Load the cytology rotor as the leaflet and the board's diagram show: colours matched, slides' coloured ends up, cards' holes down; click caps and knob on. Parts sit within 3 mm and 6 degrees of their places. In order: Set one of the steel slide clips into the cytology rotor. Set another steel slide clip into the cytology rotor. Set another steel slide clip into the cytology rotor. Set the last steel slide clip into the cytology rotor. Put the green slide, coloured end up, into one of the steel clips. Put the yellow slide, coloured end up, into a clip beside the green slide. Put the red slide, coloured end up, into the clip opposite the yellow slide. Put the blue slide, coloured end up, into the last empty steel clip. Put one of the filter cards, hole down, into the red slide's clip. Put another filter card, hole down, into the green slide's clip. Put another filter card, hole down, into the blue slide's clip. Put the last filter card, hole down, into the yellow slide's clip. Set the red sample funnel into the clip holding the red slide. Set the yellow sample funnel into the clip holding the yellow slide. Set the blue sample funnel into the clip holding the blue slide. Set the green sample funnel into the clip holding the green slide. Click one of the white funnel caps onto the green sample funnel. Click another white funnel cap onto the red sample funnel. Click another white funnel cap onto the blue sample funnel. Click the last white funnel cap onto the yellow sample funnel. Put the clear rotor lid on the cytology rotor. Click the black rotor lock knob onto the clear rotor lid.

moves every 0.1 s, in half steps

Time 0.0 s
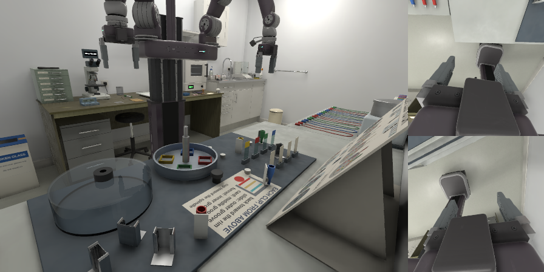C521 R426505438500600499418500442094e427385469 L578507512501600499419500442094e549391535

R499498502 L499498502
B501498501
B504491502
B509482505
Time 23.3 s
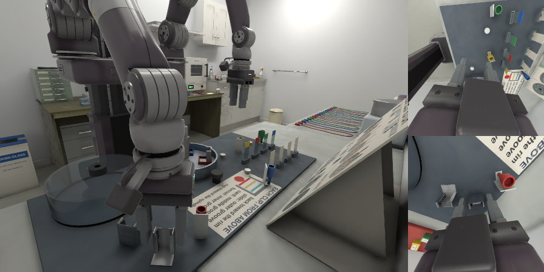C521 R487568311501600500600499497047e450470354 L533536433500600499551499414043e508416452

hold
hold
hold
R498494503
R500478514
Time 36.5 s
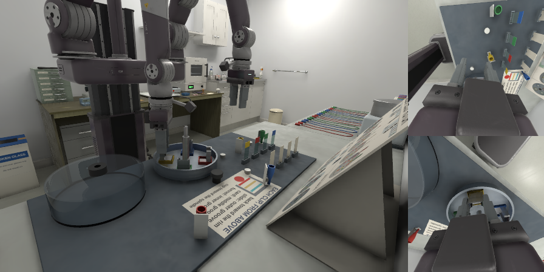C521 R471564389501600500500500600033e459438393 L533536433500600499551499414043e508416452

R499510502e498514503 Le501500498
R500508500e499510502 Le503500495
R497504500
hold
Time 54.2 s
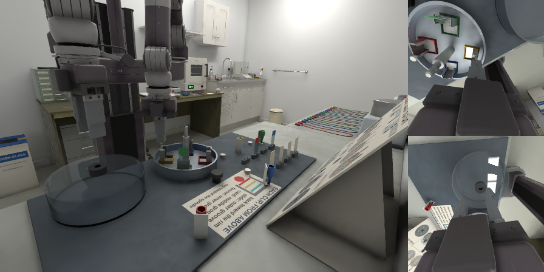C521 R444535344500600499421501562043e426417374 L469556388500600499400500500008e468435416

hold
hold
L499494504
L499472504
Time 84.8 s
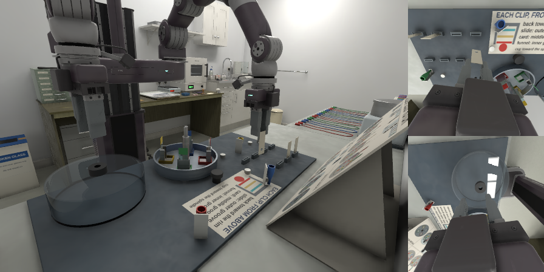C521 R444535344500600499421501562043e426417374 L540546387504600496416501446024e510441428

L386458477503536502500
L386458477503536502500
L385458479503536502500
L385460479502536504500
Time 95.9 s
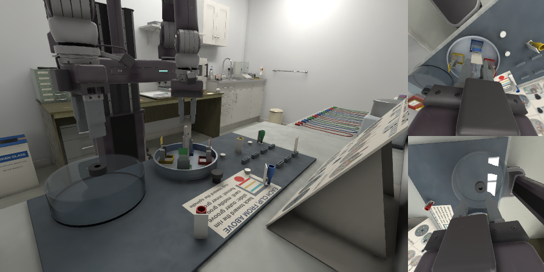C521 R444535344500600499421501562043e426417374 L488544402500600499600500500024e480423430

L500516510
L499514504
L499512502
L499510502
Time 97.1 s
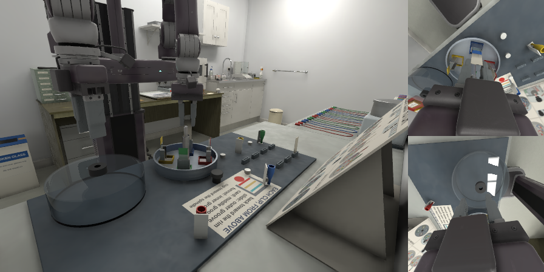C521 R445535344500600499421501562043e426417374 L488546402500600499600500500024e481425429

L499476494
L498484496
hold
hold
hold
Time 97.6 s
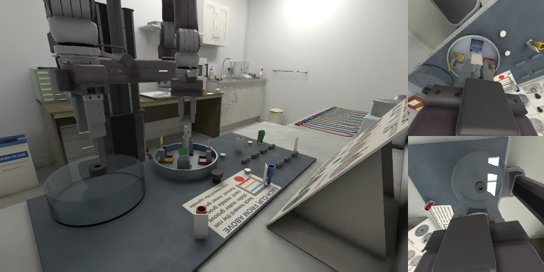C521 R444535344500600499421501562043e426417374 L488543401500600499600500500024e480423430

L500508507497500500500
L502514511
L500516510497500500500
L499514504
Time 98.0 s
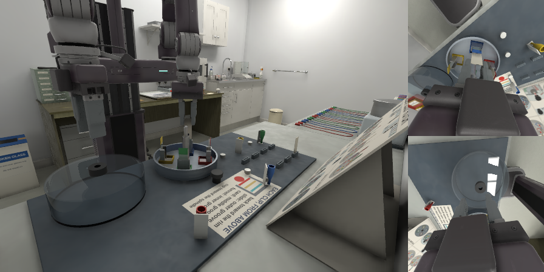C521 R444535344500600499421501562043e426417374 L488546402500600498600500500024e481424430

L499512504
L500512503
hold
hold
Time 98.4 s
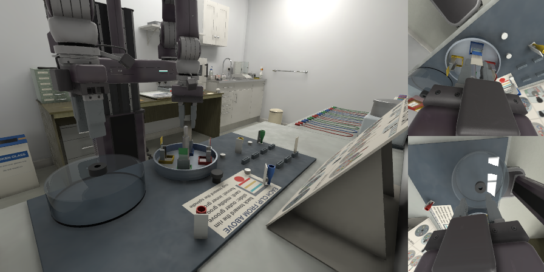C521 R444535344500600499421501562043e426417374 L488548403500600497600500500025e481426429

hold
L499514502
L499526502
L500534503
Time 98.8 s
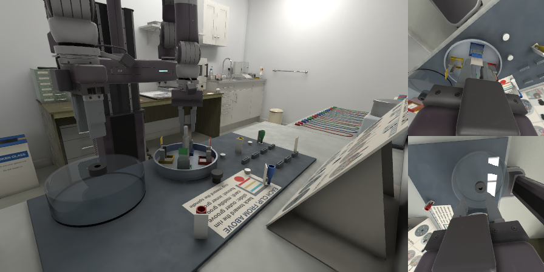C521 R444535344500600499421501562043e426417374 L488552403500600498600500500024e482428427

L500530503
L499524502
L498518503
hold
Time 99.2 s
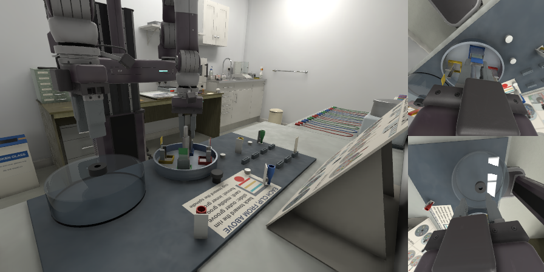C521 R444535344500600499421501562043e426417374 L488557403500600498600500500024e483433424

L500502503
hold
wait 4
L499496502
hold
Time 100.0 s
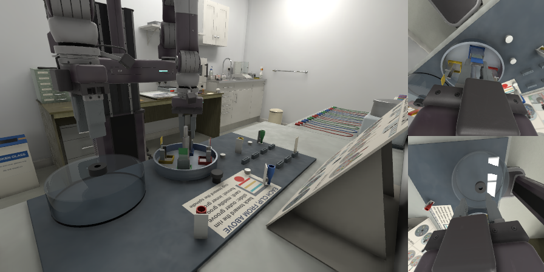C521 R444535344500600499421501562043e426417374 L488557403500600497600500500024e483433424

hold
hold
L499500504500500500509
hold
hold
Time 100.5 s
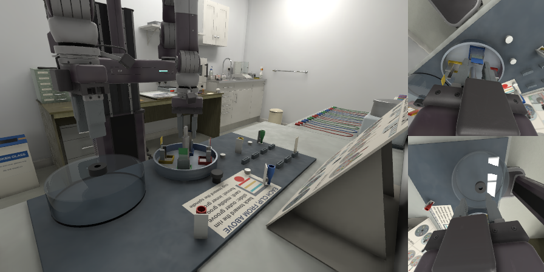C521 R444535344500600499421501562043e426417374 L488557403500600497600500500033e483433424

hold
L500484500
L502460501
L521446505500516500500
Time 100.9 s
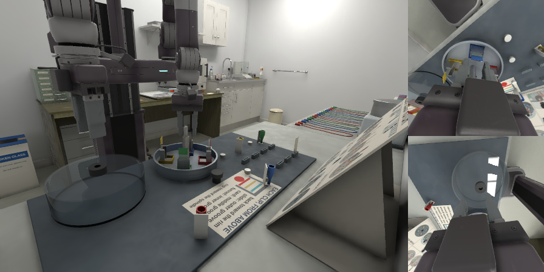C521 R444535344500600499421501562043e426417374 L488553403500600497600500500033e482430426

L556446508500540500500
L589460509500564500500
L611482513501578498500
L623498514501586498503
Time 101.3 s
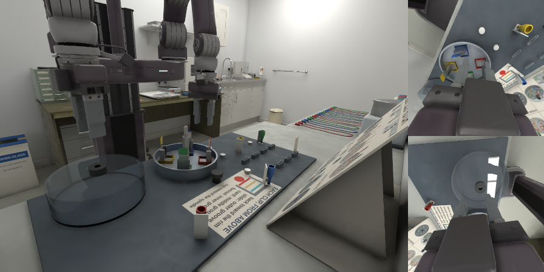C521 R444535344500600499421501562043e426417374 L505545404499600497592500460033e492425433

L624504512501588498500
L623506514500588497500
L623508514500588497500
L623508514500588497500
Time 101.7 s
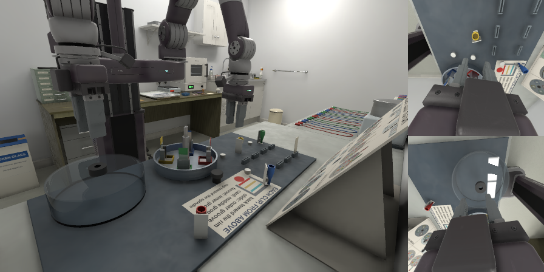C521 R444535344500600499421501562043e426417374 L531546407499600498550499413036e507431436

L623508514500590497500
L624508515500590497500
L626508513500588497500
L624508512500586497500
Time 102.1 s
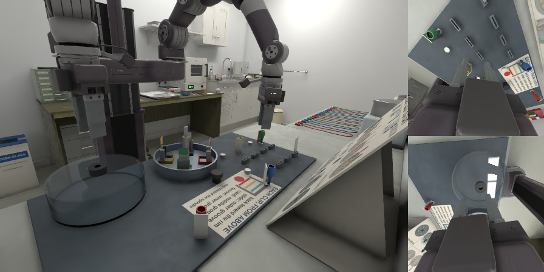C521 R445535344500600499421501562043e426417374 L557548409499600499487498401036e520440440

L621508513500588497500
L610512512500580497500
L591520511500566497500
L560518509500544497500
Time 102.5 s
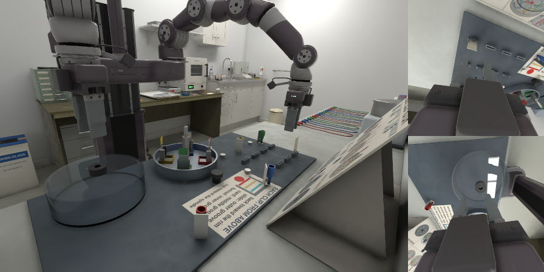C521 R445535344500600499421501562043e426417374 L580550411498600499436498423036e531455443

L528510505500520497500
hold
hold
L497498500501500498500
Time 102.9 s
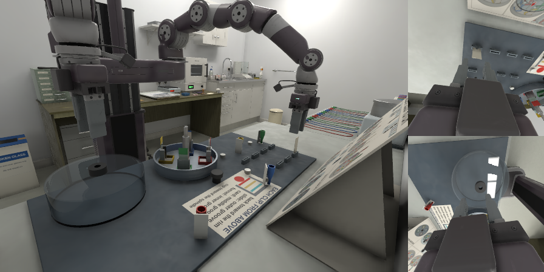C521 R445535344500600499421501562043e426417374 L583552412499600499429499429036e533459443

hold
hold
L497516505495500494500
L493530507491500491500
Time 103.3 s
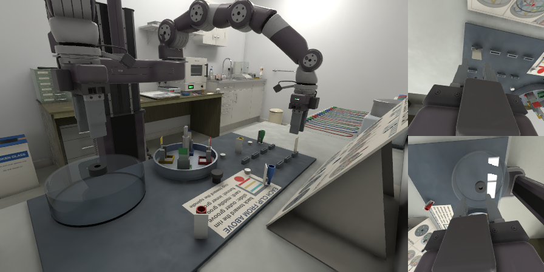C521 R445535344500600499421501562043e426417374 L583553412501600499429500429036e532459444

L494534505493500493500
L498532503
L498522503
hold
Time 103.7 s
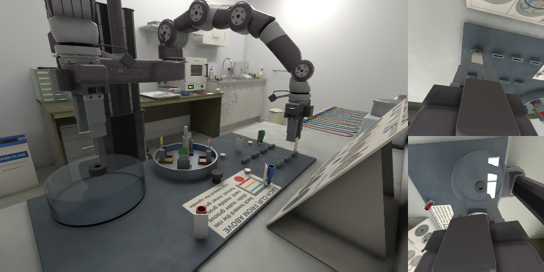C521 R445535344500600499421501562043e426417374 L583560413504600496429500429036e532461444

hold
hold
hold
hold
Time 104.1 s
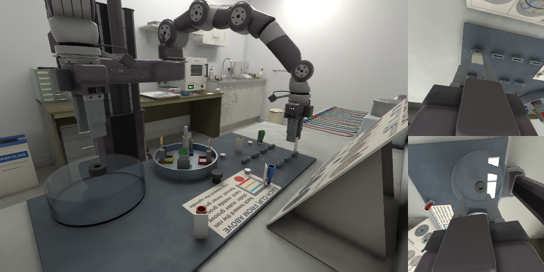C521 R445535344500600499421501562043e426417374 L583560413504600496429500429036e532461444

L498498499
hold
hold
hold
L499498502500500500486
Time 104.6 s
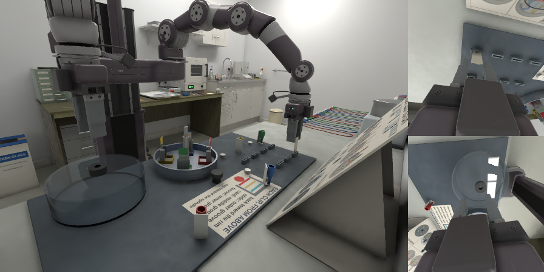C521 R445535344500600499421501562043e426417374 L583560412504600496429500429036e532461444

hold
hold
hold
L497482500
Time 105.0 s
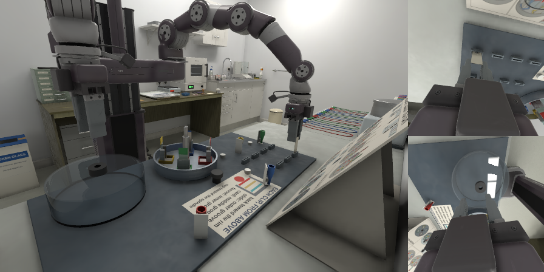C521 R445535344500600499421501562043e426417374 L583560413504600496429500429024e532461444

L496456502
L480432498500512500500
L453418491501530498500
L421420483503548500500
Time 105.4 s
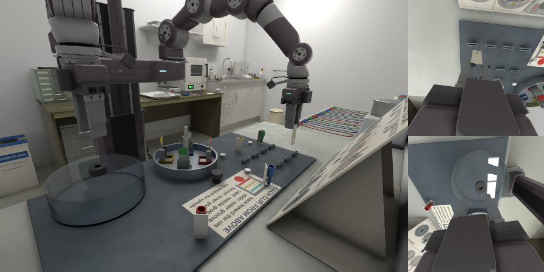C521 R445535344500600499421501562043e426417374 L576546411505600495420501440024e529449444

L395434479504564501500
L380452476504572501500
L374462474504578501500
L374466474504578501500
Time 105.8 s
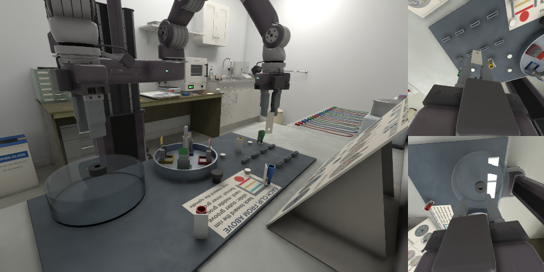C521 R444535344500600499421501562043e426417374 L552536406504600496401504489024e515431441

L373468475504578501500
L373468475503580502500
L371468474503580502500
L374468474503578502500
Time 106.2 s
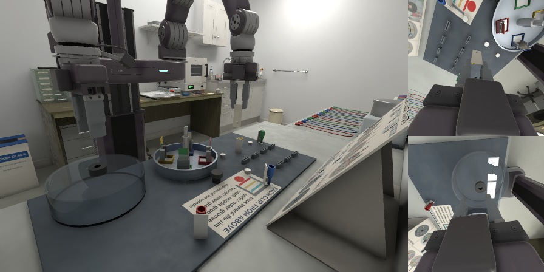C521 R444535344500600499421501562043e426417374 L525529400503600497410504544024e499421439

L372468473503580502500
L371470474503580502500
L373470475503580502500
L373476475500580503500
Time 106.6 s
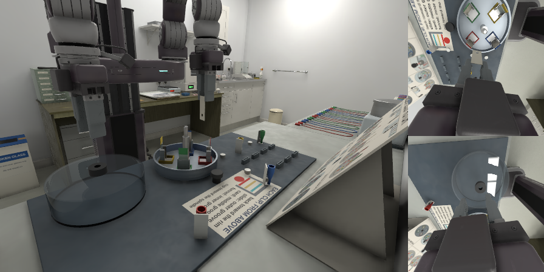C521 R444535344500600499421501562043e426417374 L499523394502600499449502586024e484415438

L373488475500580503500
L383520478502572504500
L405562481502558504500
L435590488500540503500
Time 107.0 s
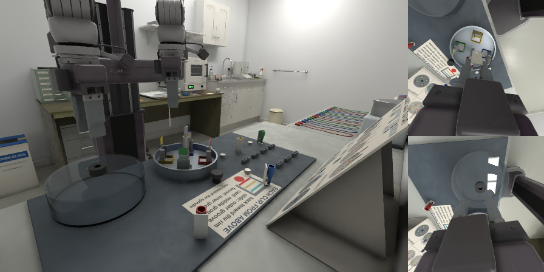C521 R444535344500600499421501562043e426417374 L477531389501600500494500600024e473417433

L466594496499522502500
L487572501
L495534504
L498508503
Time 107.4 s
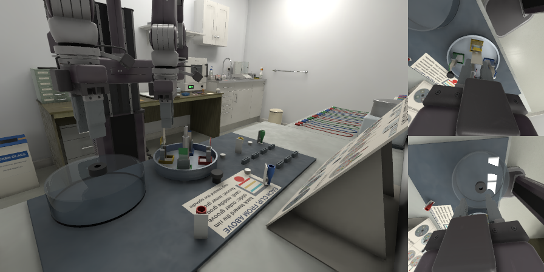C521 R445535344500600499421501562043e426417374 L474543388500600499500501600024e471426425

hold
hold
hold
hold
L502500504
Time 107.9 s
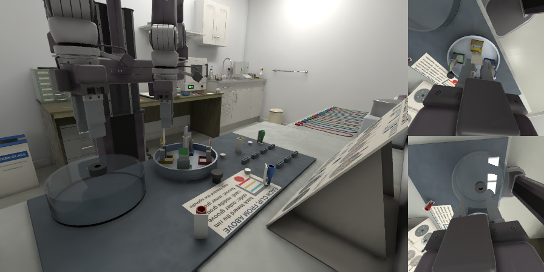C521 R444535344500600499421501562043e426417374 L474543388500600499500501600024e471427425

hold
hold
hold
L494506501
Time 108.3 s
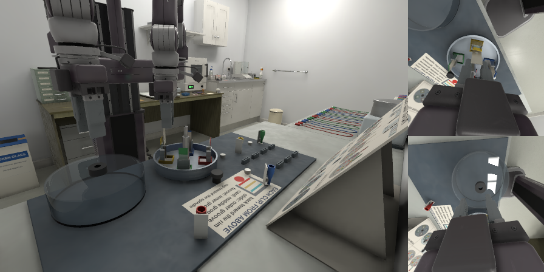C521 R444535344500600499421501562043e426417374 L474543388500600499500501600024e471427425

L492514501499500502500
L493516503
L497512500
L499512502
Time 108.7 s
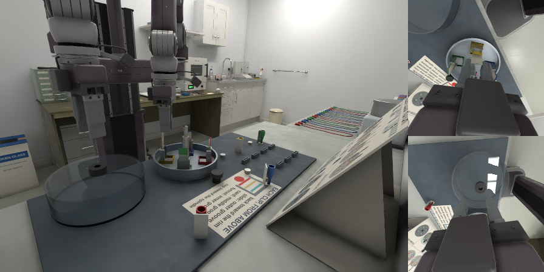C521 R444535344500600499421501562043e426417374 L473547388500600499500501600024e471429424

L500512503
hold
hold
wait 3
L499498504
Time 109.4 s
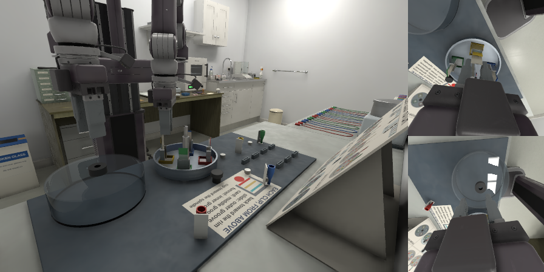C521 R444535344500600499421501562043e426417374 L473548388500600499500501600024e471430423

hold
hold
hold
L500512503
L500524503
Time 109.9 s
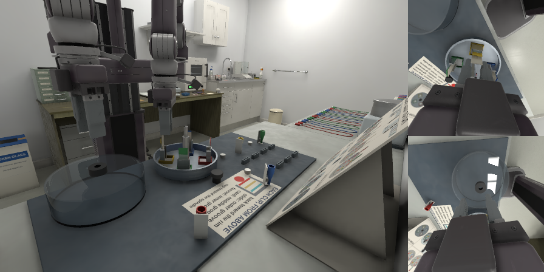C521 R444535344500600499421501562043e426417374 L473549388500600499500501600024e471431423

L500530503
L499530504
L498524503
L499518502
